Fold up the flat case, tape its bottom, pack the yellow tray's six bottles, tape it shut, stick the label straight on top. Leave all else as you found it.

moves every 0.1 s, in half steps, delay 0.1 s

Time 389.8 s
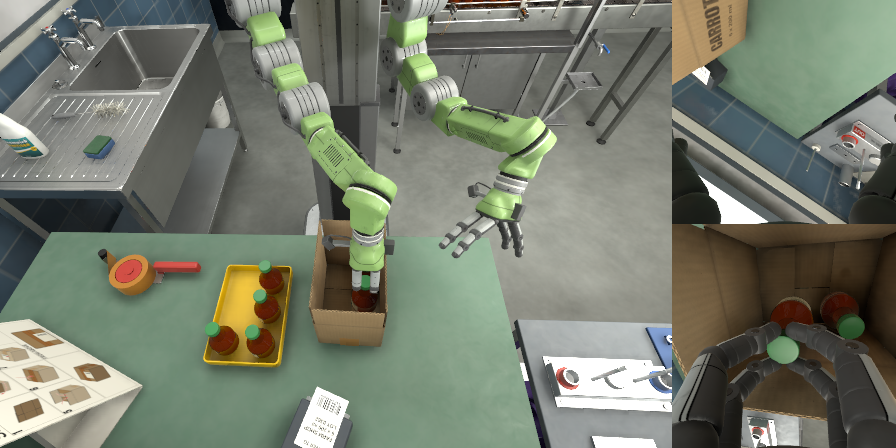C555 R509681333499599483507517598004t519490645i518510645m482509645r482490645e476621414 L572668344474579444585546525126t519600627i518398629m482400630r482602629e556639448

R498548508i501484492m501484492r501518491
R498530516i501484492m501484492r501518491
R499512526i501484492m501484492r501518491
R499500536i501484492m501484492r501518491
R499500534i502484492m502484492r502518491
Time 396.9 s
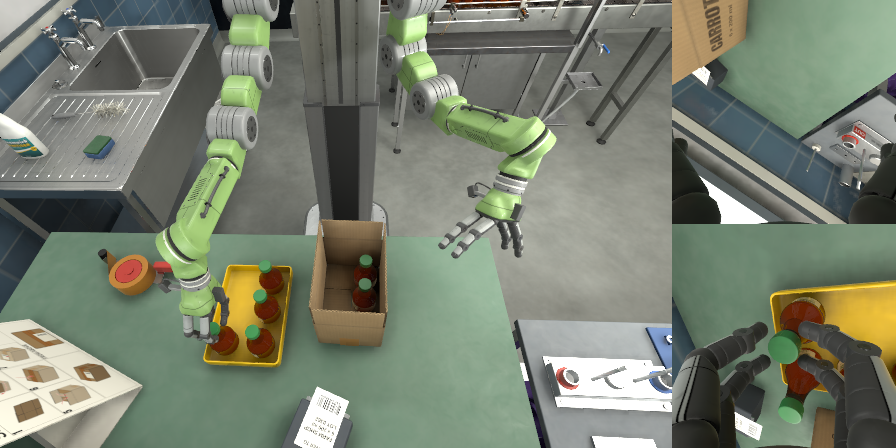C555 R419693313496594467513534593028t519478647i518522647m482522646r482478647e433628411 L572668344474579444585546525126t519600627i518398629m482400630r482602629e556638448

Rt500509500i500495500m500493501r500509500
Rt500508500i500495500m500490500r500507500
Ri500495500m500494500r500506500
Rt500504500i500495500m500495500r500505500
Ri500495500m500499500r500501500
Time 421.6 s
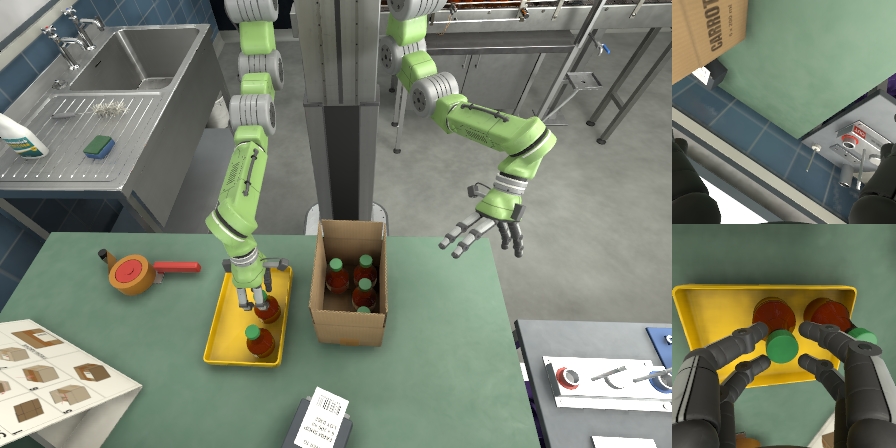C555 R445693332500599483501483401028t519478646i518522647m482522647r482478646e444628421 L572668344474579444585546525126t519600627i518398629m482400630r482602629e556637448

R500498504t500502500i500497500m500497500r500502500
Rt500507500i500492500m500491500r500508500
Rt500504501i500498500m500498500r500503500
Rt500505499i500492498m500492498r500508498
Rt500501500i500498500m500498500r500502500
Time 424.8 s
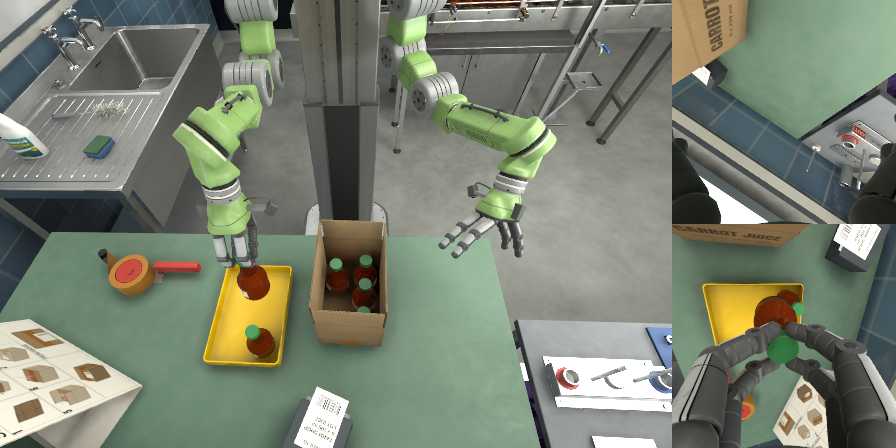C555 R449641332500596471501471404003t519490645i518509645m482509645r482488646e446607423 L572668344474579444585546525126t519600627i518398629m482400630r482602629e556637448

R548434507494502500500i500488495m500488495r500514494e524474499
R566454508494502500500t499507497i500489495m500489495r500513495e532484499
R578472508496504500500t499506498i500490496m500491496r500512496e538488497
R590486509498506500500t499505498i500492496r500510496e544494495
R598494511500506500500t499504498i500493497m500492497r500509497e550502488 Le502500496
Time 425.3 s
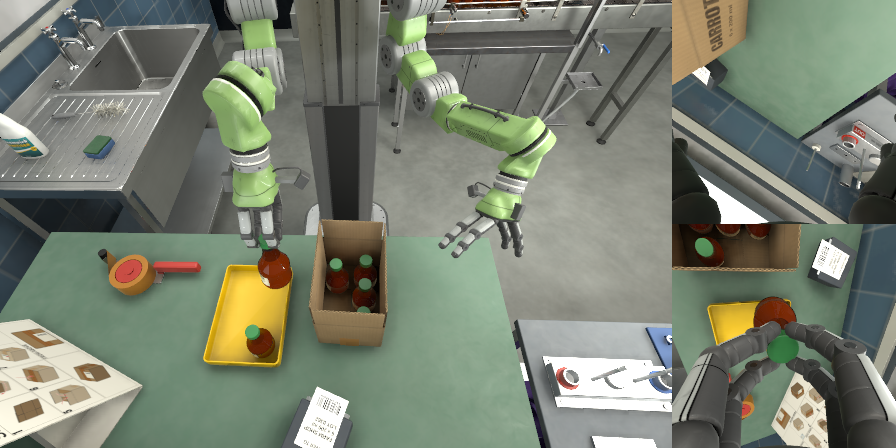C555 R468631334499595468498467405004t519490646i518509646m482509646r482488646e454603424 L572668344474579444585546525126t519600627i518398629m482400630r482602629e556637448

R600496511500506500500t499504499i500494498m500494498r500508498
R596496509500504498500t499503499i500495498m500495498r500507498
R576498510500504498500
R554498508t499502499i500497499m500496498r500505498
R526496505t499501499i500498499m500497499r500504498
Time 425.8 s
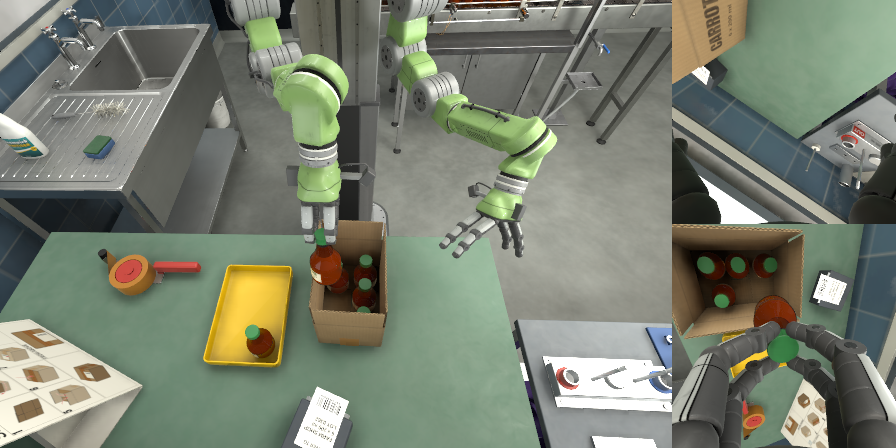C555 R492631335498595468493468405005t519489646i518510646m482510646r482488647e466601422 L572668344474579444585546525126t519600627i518398629m482400630r482602629e556637448

Rm500498499r500503498
Rt499500500i500499500r500502499
Rt499502500i500497499m500496499r500504499
Rt499504498i500493497m500493497r500508497
hold
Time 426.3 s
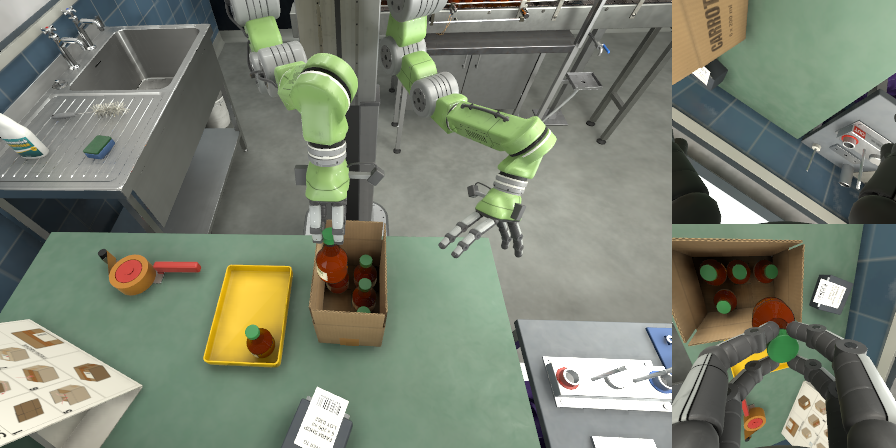C555 R491630335498595468493468405006t519489646i518510646m482510646r482488646e466600422 L572668344474579444585546525126t519600627i518398629m482400630r482602629e556637448

R498510504500500500500t500503499i500495498m500495498r500506498
R496530504504500500500
R492558502508500500500t499504498i500493497m500493497r500508497
R488584500512500500500t499504498i500494497
R488602498512500500500t499503499i500495498m500495498r500506498
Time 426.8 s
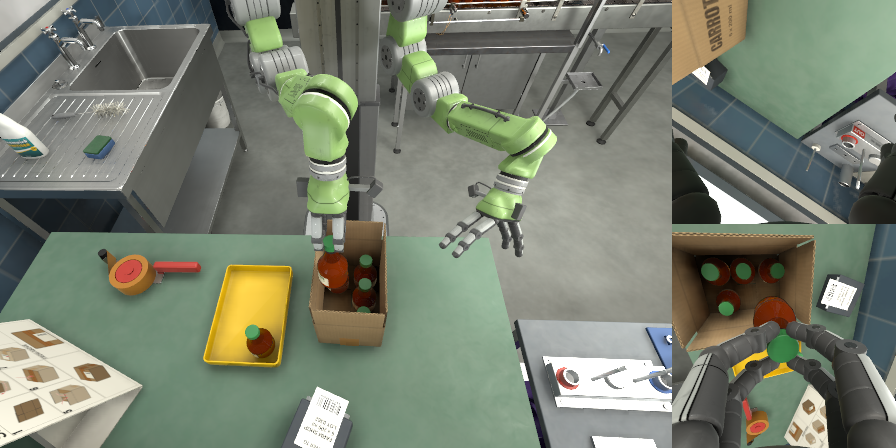C555 R491643335498596474494474404005t519489646i518510646m482510646r482488646e466605421 L572668345474578444585546525126t519600627i518398629m482400630r482602629e556637448

R490604496512500498500
R494602496510500498500t499504499i500494498m500493497r500508497
R496598498508500500500
R498592502504500500500t499503499i500495498m500495498r500506498
R498588502t499502499i500496498m500496498r500505498
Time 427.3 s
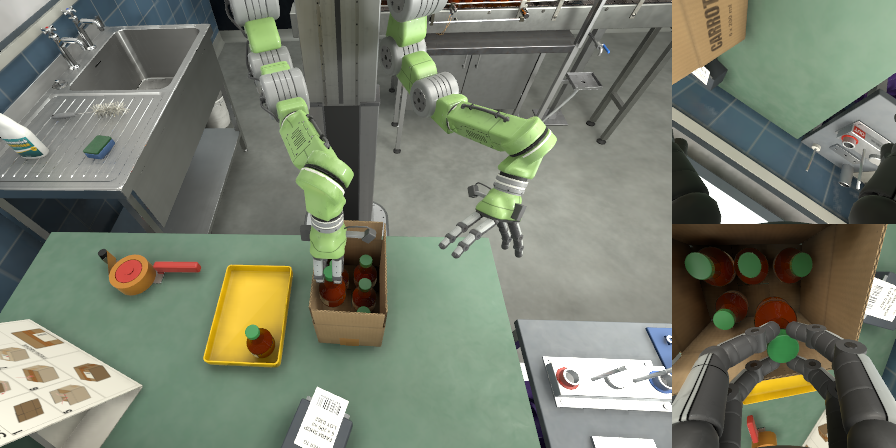C555 R490671334498599483493483402005t519489646i518510646m482510646r482488646e465615418 L572668344474579444585546525126t519600627i518398629m482400630r482602629e556637448

R496582504t499501499i500498499m500497499r500504499
R496574504m500498499r500503499
R498560506
R498540512t500503499i500496499m500495498r500505498e500528502 Le502498496
R501518520t500504499i500494498m500493497r500507497e498524512
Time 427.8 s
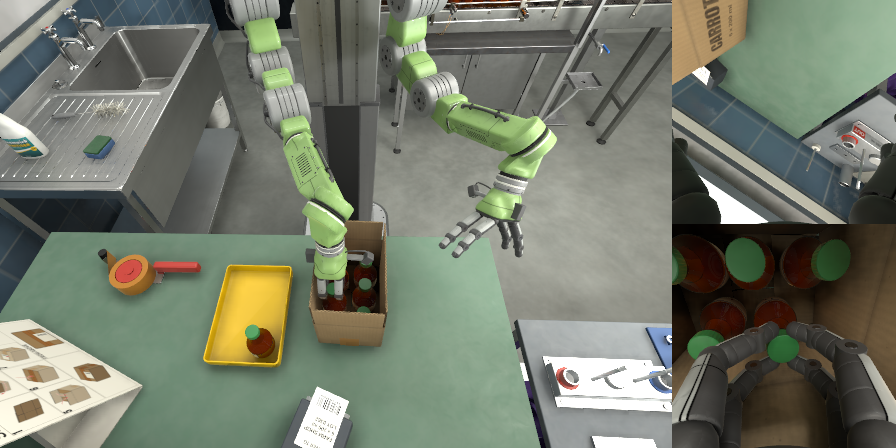C555 R490690335499598483493483402006t519489646i518510646m482510646r482487647e465624419 L572668344474579444585546525126t519600627i518398629m482400630r482602629e556637448

R501504530t500505499i500493498m500492497r500508497e497520522
R501500534m500493497e497518524
R499504532t499503499i500495498m500495498r500506498
R499508522t499502499i500497499m500497499r500505499
R498512510t499501499i500498499m500498499r500504499
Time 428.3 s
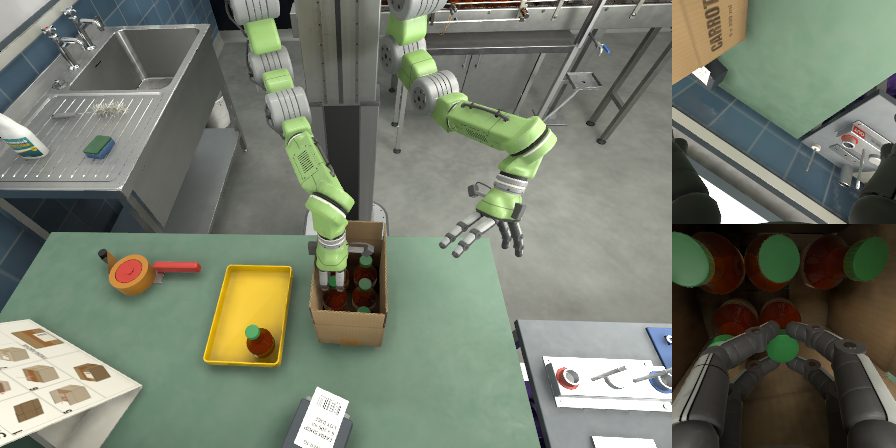C555 R490692342499598482493482402005t519489647i518510646m482509646r482487647e464629426 L572668345474578444585546525126t519600627i518398629m482400630r482602629e556636448

R498510502t499500499i500499499m500499499r500503498
R498508502502500500500t499496500i500504500m500504500r500497500
R496506504t499491500i500509500m500509500r500492500
Rt500490501i500510501m500511501r500490501
Rt500492500i500510500m500510500r500491500
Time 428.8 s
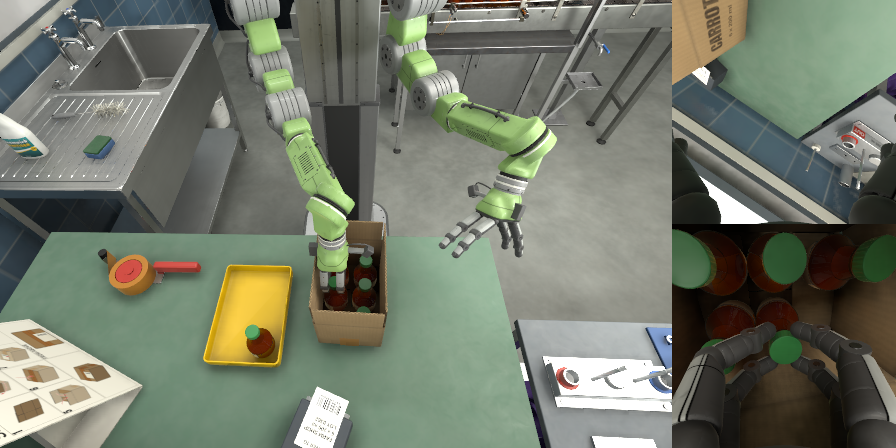C555 R490694341499598483493483402020t518482646i518518647m482518646r482482646e464629425 L572668344474579444585546525126t519600627i518398629m482400630r482602629e556636448

Ri500507500m500507500r500495500
Rt500499500i500503500m500502500r500498500
Ri500499500
hold
Ri500499500m500499500
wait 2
R498484502
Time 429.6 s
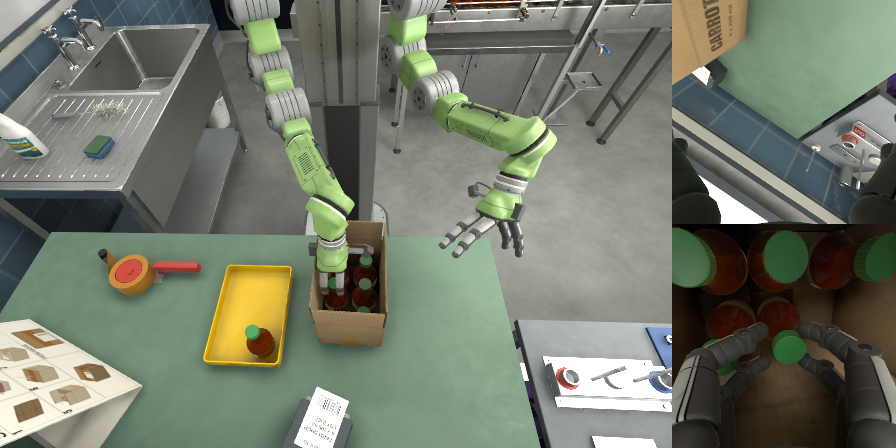C555 R490694342499599483493483402028t519478646i518522647m482523647r482478647e464629425 L572668344474579444585546525126t519600627i518398629m482400630r482602629e556636448

R498466502
R498442502
R498426504498500500500
R498408504496500500500
R498400502496500500500
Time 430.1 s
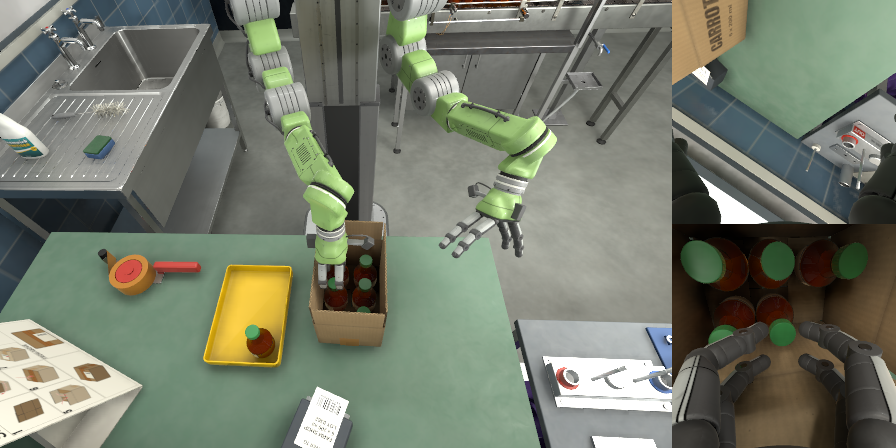C555 R490680342499598482493481402028t519478646i518522647m482522647r482478647e464624426 L572668344474579444585546525126t519600627i518398629m482400630r482602629e556636448

R496396500496500500500
R490402496496500500500
R470426487494500500500
R449450474494498500500
R427476460492496500500
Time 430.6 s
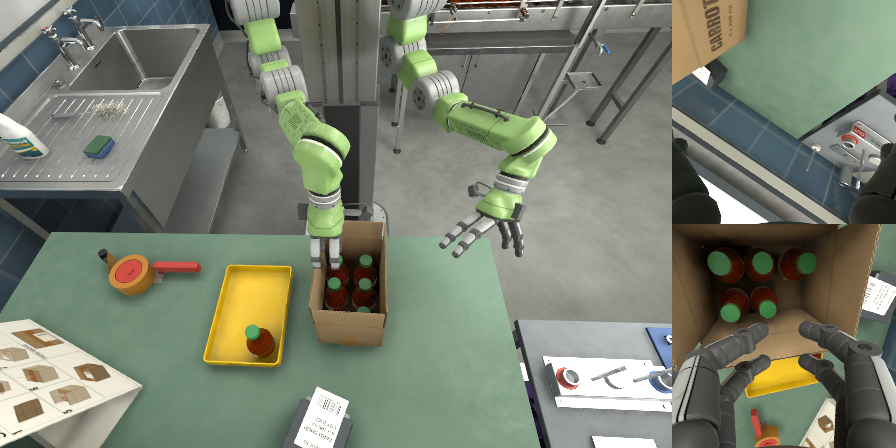C555 R486657339499597476494476403028t519478646i518522647m482522647r482478647e462614424 L572668345474578444585546525126t519600627i518398629m482400630r482602629e556636448

R411494453490494500500
R404504451490494500500
R406504451490496500500e461512473 Le502498498
R415514455492496502500e463516473 Le500496498
R425528460492496502500
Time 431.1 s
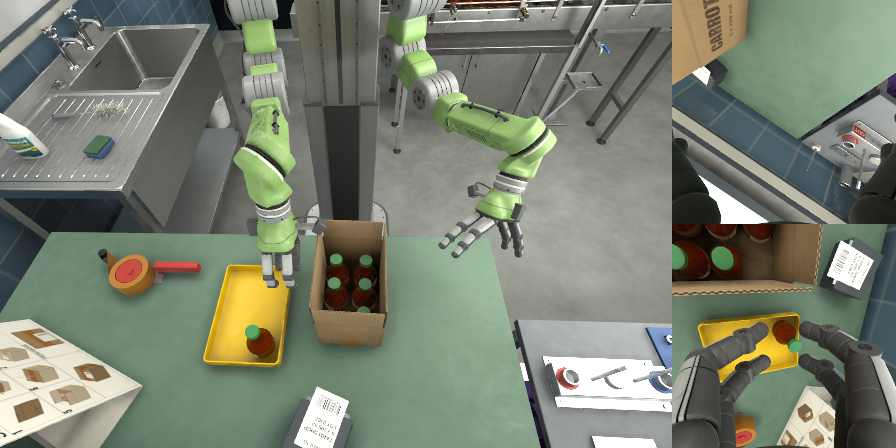C555 R463656325500595469498469405028t519478646i518522647m482522647r482478647e451617418 L572668344474579444585546525126t519600627i518398629m482400630r482602629e556636448

R435544468
R445562476496498500500
R453574481
R460580487
R468568491
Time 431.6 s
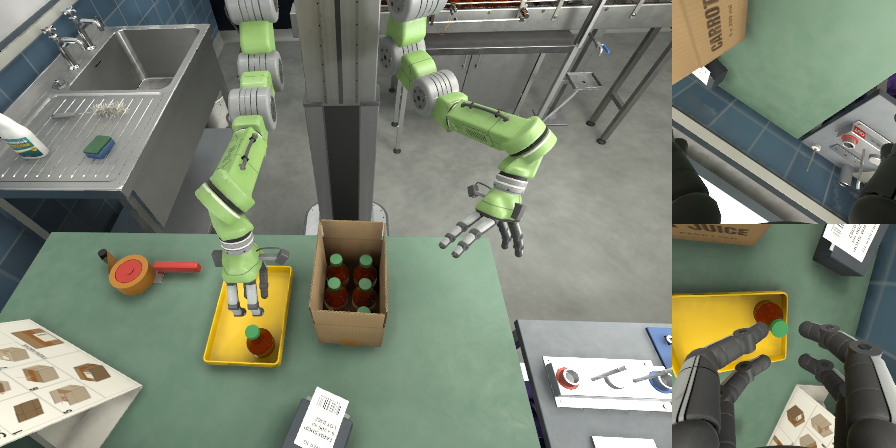C555 R447671317500594466500466406028t519478646i518522647m482522647r482478647e444623415 L572668344474579444585546525126t519600627i518398629m482400630r482602629e556636448

R480550495
R490526500
hold
R500498504
hold
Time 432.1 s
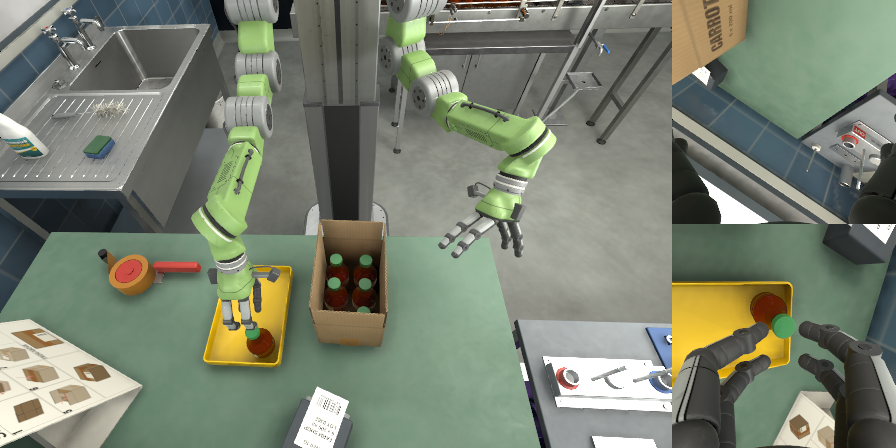C555 R443680315500594466500466406028t519478646i518522647m482522647r482478647e443625415 L572668344474579444585546525126t519600627i518398629m482400630r482602629e556636448

R500504500e500488494 Le500488498
R500532490
R497558480
R497560482
R500540486
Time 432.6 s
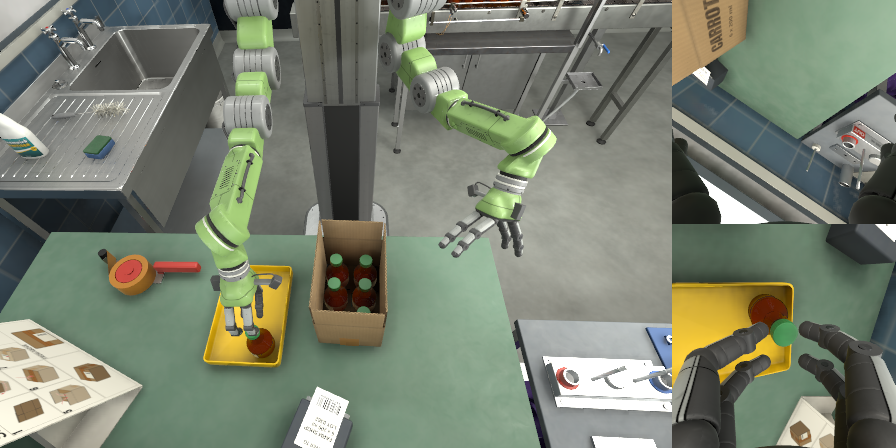C555 R443689312500594466500466406028t519478646i518522647m482522647r482478647e443623410 L572668345474579444585546525126t519600627i518398629m482400630r482602629e556634449

R500520494
R500504502
hold
Rt500503500i500497500m500497500r500503500
Rt500508500i500492500m500492500r500508500
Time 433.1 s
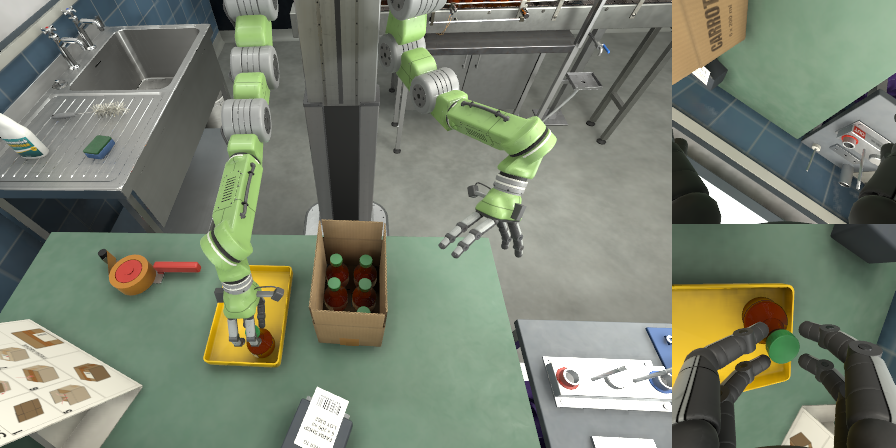C555 R443693311500594466500466406028t519478646i518522647m482522647r482478647e443623409 L572668345474578444585546525126t519600627i518398629m482400630r482602629e556634449

R498500502t500501499i500498499m500498499r500502499
Rt500507498i500489497m500489497r500511497
Rt500503500i500497500m500496500r500503500
Rt500498501i500497501m500497501r500503501
Ri500504501m500502501r500496501
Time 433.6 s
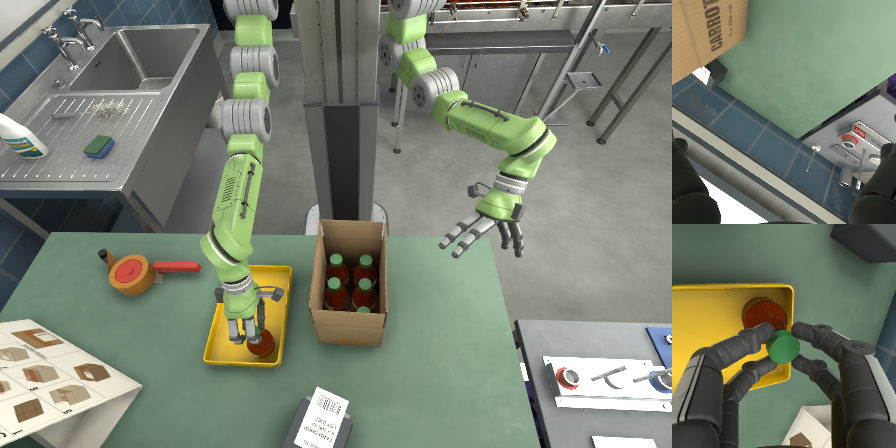C555 R443693311500594466500466406013t519485646i518514646m482514646r482486646e443623409 L572668344474579444585546525126t519600627i518398629m482400630r482602629e556634449

Rt500505498i500493497m500493497r500507497
Rt500514495i500484493m500484493r500516493
Rt500518492i500477489m500478489r500523489
Rt500509497i500487495m500488495r500513495
Rt499506497
